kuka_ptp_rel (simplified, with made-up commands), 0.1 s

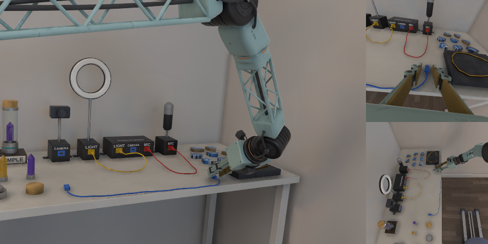R joints -16 74 72 83 53 42, 938 536 34, 2 83 -55, 100 -4 -1, 37. Torso joints 225. Base. Camera 122 -573 447, 50 85 -17, 87 -49 8

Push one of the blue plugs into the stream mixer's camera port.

PTP_REL {A1 -0.13, A2 0.31, A3 -0.36, A4 0.07, A5 -0.06, A6 0.08}
